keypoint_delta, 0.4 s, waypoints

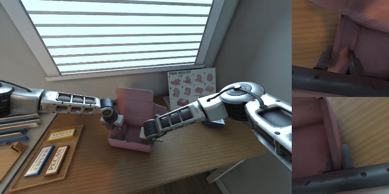R 35 525 310, 6 93 36, 99 0 -17, 9. L -168 492 350, 3 99 17, 99 0 -17, 38. Base. Camera 545, 0 59 80, 100 0 0

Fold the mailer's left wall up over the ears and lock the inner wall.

R499510497506498503498498505 L485531477494487549523487544 B500500500
